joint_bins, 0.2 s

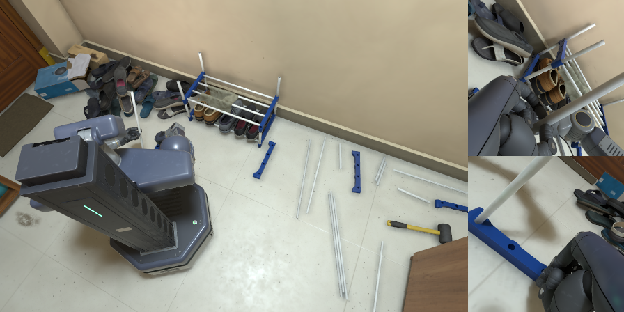R joints -8 36 -3 24 57 -51 -88, 528 3 63, -4 18 -98, 40 90 15, 0, tips 21 44 81, 17 47 124, 6 44 75, -10 40 66, -22 39 59. L joints 34 17 -31 62 93 -70 3, 499 62 276, -21 -98 0, -94 20 29, 0, tips 17 -38 105, 18 -59 107, 6 -45 63, -10 -43 56, -22 -42 51. Torso joints 18. Base. Camera -473 -378 1586, 48 -4 -88, -18 -98 -5

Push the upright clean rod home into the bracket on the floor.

128 128 128 128 128 128 128 0 128 128 128 128 128 128 128 128 128 128 128 128 128 128 128 144 111 139 133 139 102 98 0 128 128 128 128 128 128 128 128 128 128 128 128 128 128 128 128 128 128 128
